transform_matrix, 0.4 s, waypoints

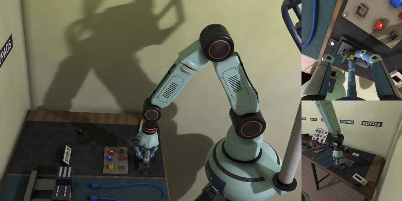R 333 -131 882, 1 -1 -100, -33 -94 0, 14, tips 0 -14 147, 14 8 147, -13 8 147. Base. Camera 841 827 1883, -39 -74 -55, -91 40 11
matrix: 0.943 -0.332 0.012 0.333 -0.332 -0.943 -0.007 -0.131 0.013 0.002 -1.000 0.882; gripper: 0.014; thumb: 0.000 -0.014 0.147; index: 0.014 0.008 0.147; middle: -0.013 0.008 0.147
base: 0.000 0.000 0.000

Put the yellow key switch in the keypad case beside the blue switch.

matrix: 0.943 -0.332 0.012 0.333 -0.332 -0.943 -0.007 -0.131 0.014 0.002 -1.000 0.881; gripper: 0.011; thumb: 0.000 -0.012 0.147; index: 0.013 0.008 0.147; middle: -0.012 0.008 0.147
